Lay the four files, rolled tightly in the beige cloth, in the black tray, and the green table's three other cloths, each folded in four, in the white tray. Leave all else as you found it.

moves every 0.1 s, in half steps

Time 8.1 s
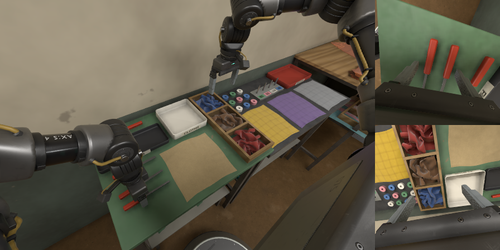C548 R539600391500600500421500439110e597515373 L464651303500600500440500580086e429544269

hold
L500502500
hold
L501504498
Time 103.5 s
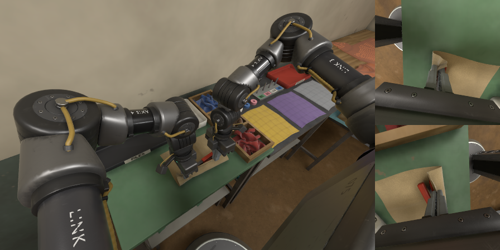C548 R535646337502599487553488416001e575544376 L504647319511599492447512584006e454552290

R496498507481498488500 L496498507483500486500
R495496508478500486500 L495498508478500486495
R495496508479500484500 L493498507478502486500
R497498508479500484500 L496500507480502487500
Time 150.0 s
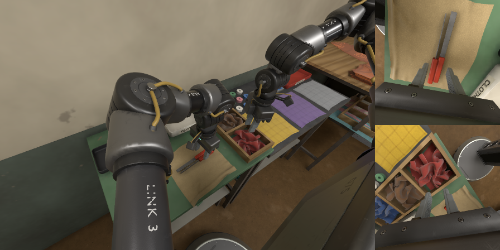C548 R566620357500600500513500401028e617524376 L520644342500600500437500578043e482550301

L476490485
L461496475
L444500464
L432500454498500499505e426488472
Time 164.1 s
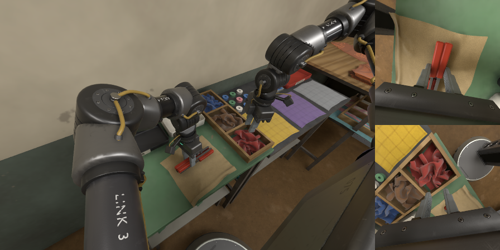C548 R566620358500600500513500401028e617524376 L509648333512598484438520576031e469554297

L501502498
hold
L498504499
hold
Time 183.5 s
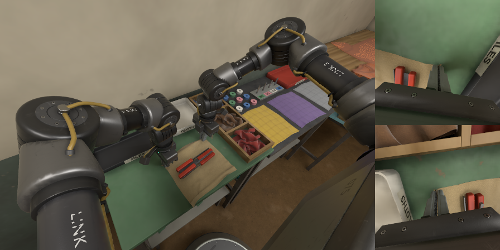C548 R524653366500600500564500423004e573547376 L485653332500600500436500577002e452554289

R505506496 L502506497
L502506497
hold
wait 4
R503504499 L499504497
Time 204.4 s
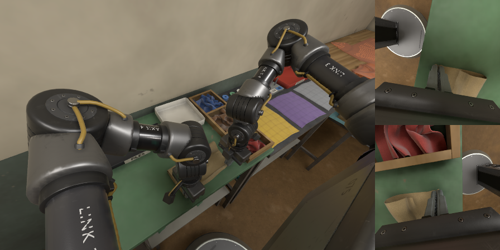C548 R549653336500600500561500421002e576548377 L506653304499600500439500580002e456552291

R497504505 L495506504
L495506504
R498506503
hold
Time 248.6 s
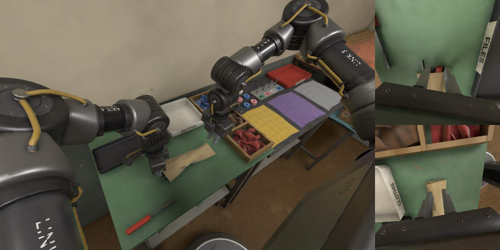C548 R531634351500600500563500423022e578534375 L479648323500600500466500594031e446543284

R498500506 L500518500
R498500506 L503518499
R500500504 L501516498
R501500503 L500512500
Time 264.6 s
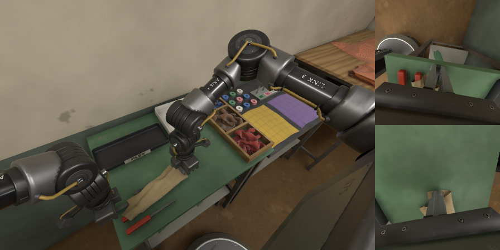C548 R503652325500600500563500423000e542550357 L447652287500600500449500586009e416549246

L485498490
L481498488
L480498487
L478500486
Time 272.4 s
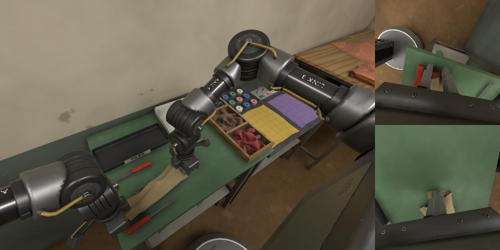C548 R503652325500600500563500423000e543550358 L455651280500600500436500577023e415554244

hold
hold
L500500500500500500492
hold
hold
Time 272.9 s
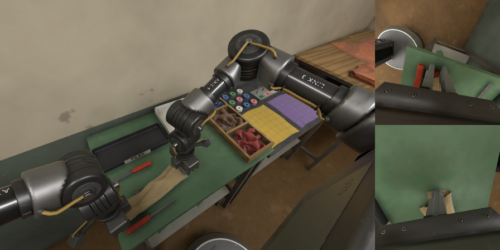C548 R503652325500600500563500423000e543550358 L455651280500600500436500577015e415554245

hold
L500500500500500500494
hold
L500500500500500500493
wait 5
L498500499
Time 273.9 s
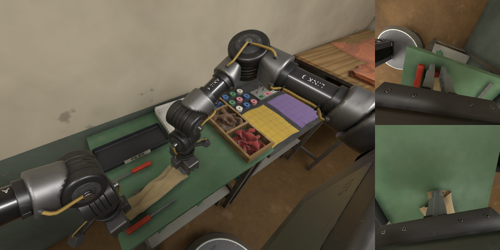C548 R503652325500600500563500423000e543550358 L455651280500600500436500577014e415554245

L494500494
L489500491
L485498486
L480498483
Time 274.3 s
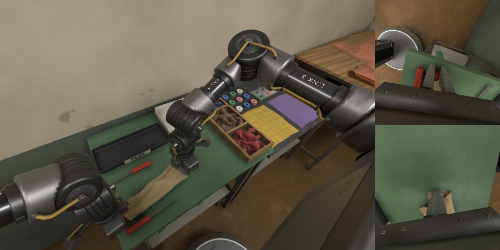C548 R503652325500600500563500423000e543550358 L453651279500600500436500577014e414554242

L480500483e492490476
L480500483e493492477
L484498488
L489498491
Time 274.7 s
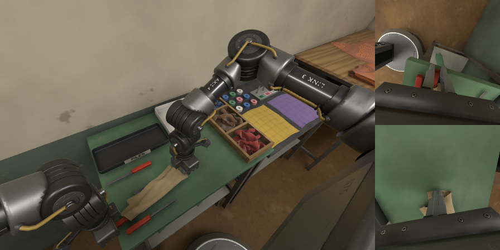C548 R503652325500600500563500423000e542550358 L449651275500600500436500577014e412553237

L496498495
L499500497
L500500500
hold
hold
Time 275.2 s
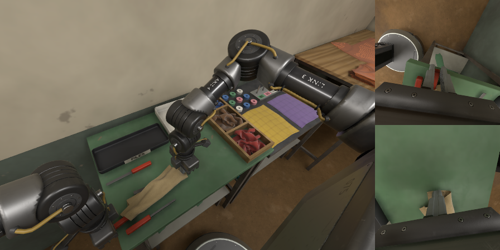C548 R503652325500600500563500423000e542550358 L449651274500600500436500577014e412553236

L495500497
L489500491
L479500482
L470498473
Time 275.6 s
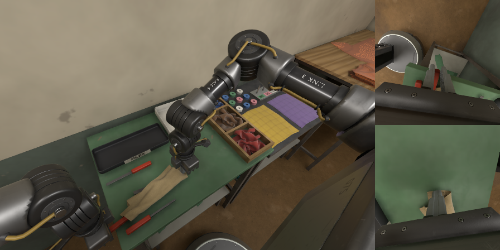C548 R503652325500600500563500423000e543550358 L445651272500600500436500577014e411553232

L459498464
L452500460500498500500
L449500458
L448500455
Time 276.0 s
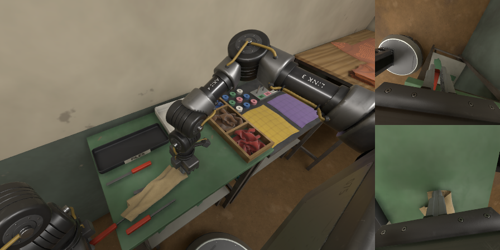C548 R503652325500600500563500423000e543550358 L435651263501600500435501576014e409553219

L450500456
L453500458e500496441
L459498464e501492451
L467498470
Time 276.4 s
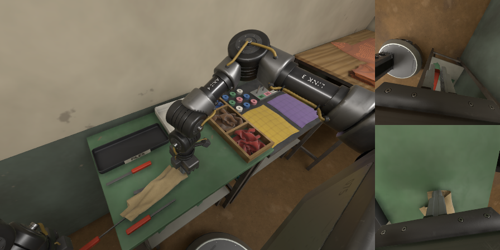C548 R503652325500600501563500423000e543550358 L426651255501600500435501576014e408553206

L478492474
L486484477499502502500
L495476482
L504480486500504500500
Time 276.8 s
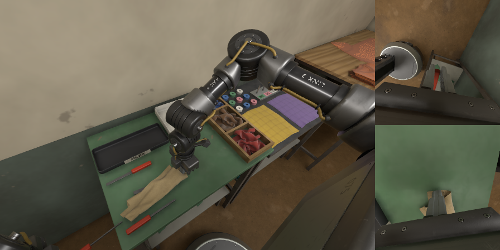C548 R503652325500600501563500423000e542550357 L423648251500600500436500577014e409552199

L523484491500504500500
L540488500500504500500
L556492509500504500500
L569494515500504500500
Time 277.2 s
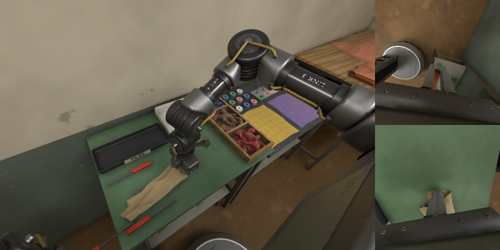C548 R503652325500600501563500423000e542550357 L432646251499600500438500579014e409551201

L571496519500504500500
L569496523501504498500e502490568
L564500526
L557500529498502499500
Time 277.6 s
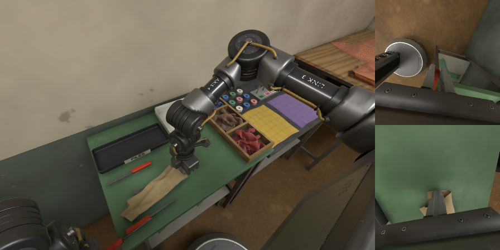C548 R503652325500600501563500423000e543550358 L446645256500600500440500580014e409549215

L558502532498502499500
L558506535
L558510535
L552510533
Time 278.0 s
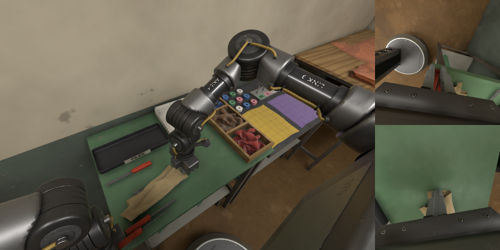C548 R503652325500600500563500423000e543550358 L458647263500600500441500581014e412550233

L542510527
L532510520
L520512513
L510514506
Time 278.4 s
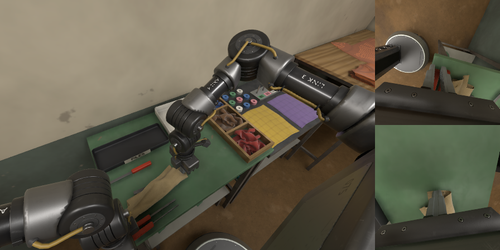C548 R503652325500600500563500423000e543550358 L464649267500600500441500581014e415553244

L503514502
L502512501
hold
hold
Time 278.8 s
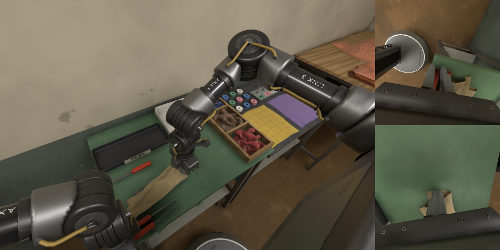C548 R503652325500600500563500423000e543550358 L465651267500600500441500581014e415555245

hold
L500500500501502498500
L500502500
hold
R500498500 L500500500500500500506
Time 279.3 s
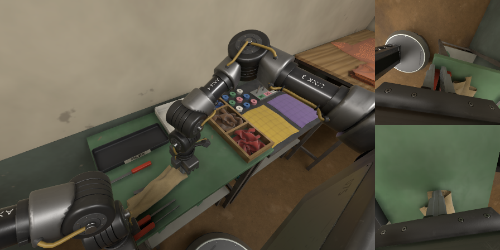C548 R503652325500600501563500423000e543550358 L465652267501600500442500581014e415555244

R500496500
R500494500499500502500 L500500500500500500510
R500492500
R500492500500500500510 L501498498
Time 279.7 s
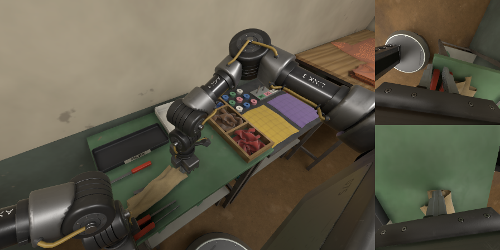C548 R503651325500600500563500423000e543549358 L464652267501600500442500581024e415555244

R497488501500500500507 L501494498
R494484501500500500508 L500488500
R490478505 L498478499500502500500e501474498
R486476507500498500505 L497470501
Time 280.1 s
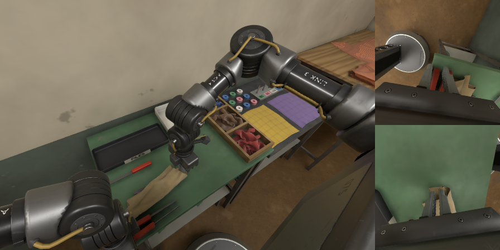C548 R501648326500600500563500423009e543547358 L464649267501600500442500581024e415553244

R479482510 L492474512500504500500
R472490511500496500504 L487486527500508500500
R463496510500494500500 L472494555500512500500
R457498511500490500504 L461498580500516500497
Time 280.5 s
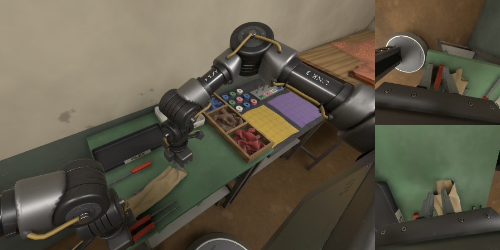C548 R496645328500600500566500425018e541545356 L461645273500600500447500585024e415549244

R461498509500490500500 L461498580500516500500
R471498505500492500500 L471498564502512501500
R486500503 L486498534502506501500
L495498511
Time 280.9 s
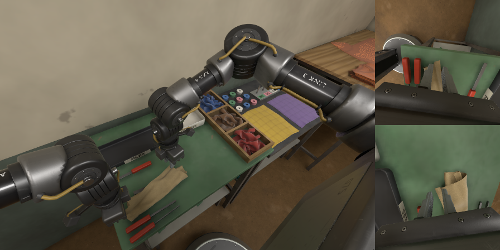C548 R489645330500600500570500428022e538546352 L455645286501600500454500589021e417549247

hold
L500500500
hold
hold
R500506496500496500500 L501508498500492500500e501496503
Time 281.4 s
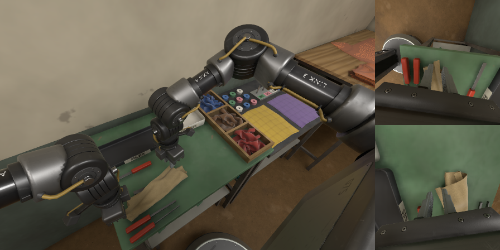C548 R489645330500600500570500428022e538546352 L455645286500600500454500589021e417549247

R500514493500492500497 L502516497500484500500e503504507
R499524490500490500500 L503524495499474502500e502518508
R499528490501488503500 L506530494499468502497
R498526492501488503500 L505526496500470500500
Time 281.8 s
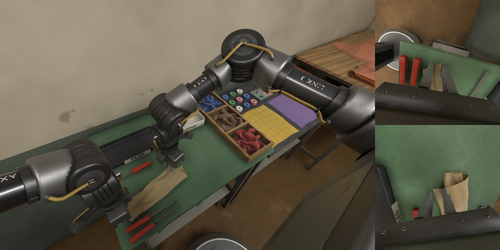C548 R489649328500600500574500432022e537548351 L455649286500600500442500582021e417552249

R500518493500492500500 L502518497502478501500
R500510496500496500500 L501508498502488501500
L501504498500496500500
hold
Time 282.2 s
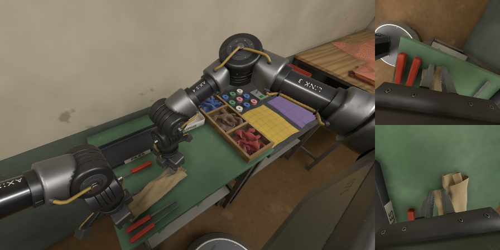C548 R489652327499600500577501437019e536550351 L456652285500600500431500573018e417554249

hold
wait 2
R500500500
R500502500 L500502500
R500506500 L500504500
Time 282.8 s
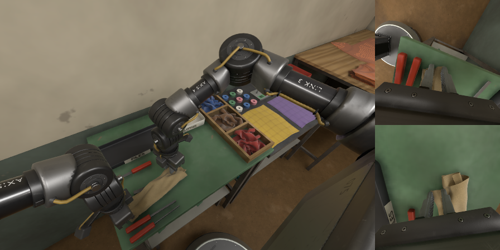C548 R489652327499600500577501437019e536550351 L456652285500600500432500573018e417554249

R500506500 L500506500
R500506500 L500506500
hold
hold
hold
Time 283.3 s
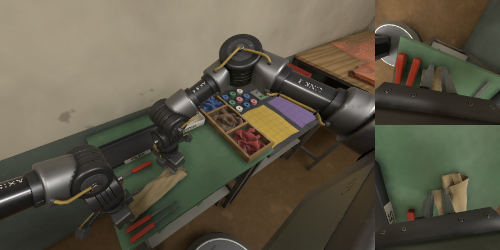C548 R489653327499600500577500437019e536551351 L456653285500600500432500573018e417555249

R500506500500500500494 L500506500500500500495
L501506498
hold
hold
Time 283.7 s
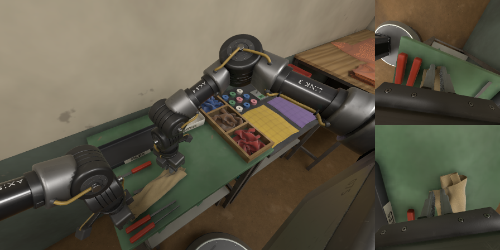C548 R489653327500600500577500437013e536551351 L456653285500600500432500573013e417555249

hold
hold
R500504500500500500496 L500504500500500500496
hold
R500506500
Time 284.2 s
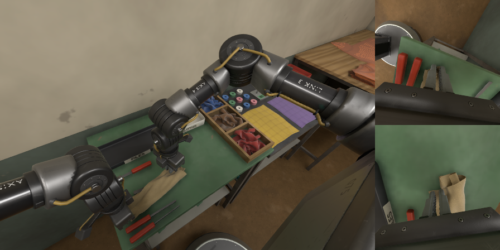C548 R489653326500600500577500437009e536551351 L456653285500600500432500573008e417555249

L498506499
R499506502502500501495 L500506500499500502495
hold
R499506502 L498506499
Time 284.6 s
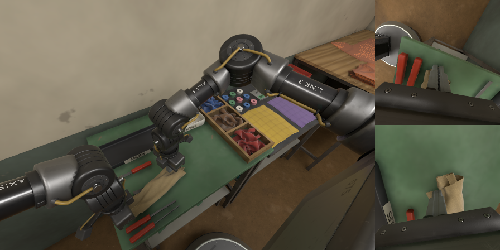C548 R489653326500600500577500437000e536551351 L456653285499600500432499573002e417555249

hold
hold
R499504502
hold
R499506502
hold
L500504500
hold
L498506499
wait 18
R499504502
hold
R499506502
hold
hold
hold
hold
L498508499
hold
L498506499
hold
hold
hold
hold
hold
hold
hold
hold
hold
hold
hold
hold
R500506500 L501506498
hold
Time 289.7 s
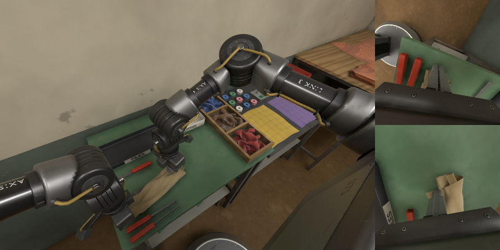C548 R489653326499600500577501437000e536551351 L457653285499600500432499573002e417555249

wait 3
L498506499
hold
hold
R499498502
R499496502
R499492502498502499500
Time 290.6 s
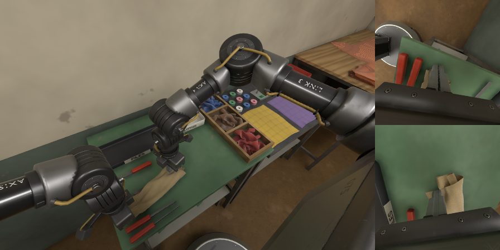C548 R489652326500600500577500437000e536550351 L456653285499600500432499573002e417555249

R500490500498502499508
R496492502498500499500
R495496504497498498513
R494498506496498495500
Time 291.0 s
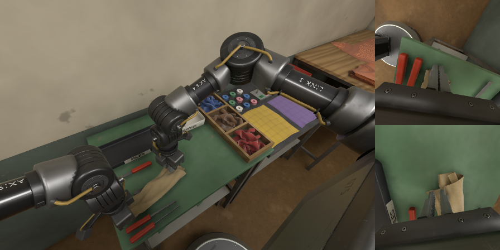C548 R489650327501600498577498437013e536550351 L456653285499600500432499573002e417555249

R493498507496498495506
R494498506495498497500
R495500504
hold
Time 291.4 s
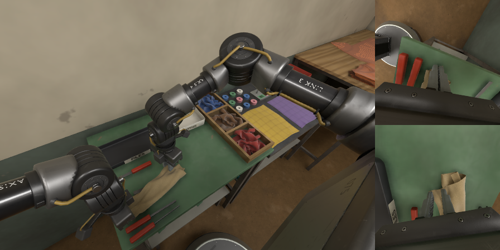C548 R488650328503600496578495437019e536550351 L456653285499600500432499573002e417555249

hold
hold
R497504501499492497500
R494508501499486497500
R494510501499484497500
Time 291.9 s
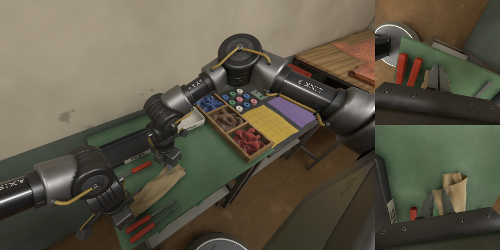C548 R487651328504600495581494442019e534550349 L456653285499600500432499573002e417555249

R496510502499484497500
hold
hold
hold
R500502500
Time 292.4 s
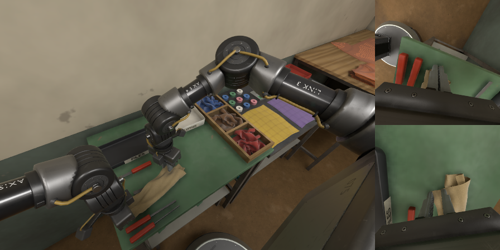C548 R487652328506600496585493447019e533551348 L456653285499600500432499573002e417555249

R498504499
R500506500
R500506500
R500508500
hold
R500506500
hold
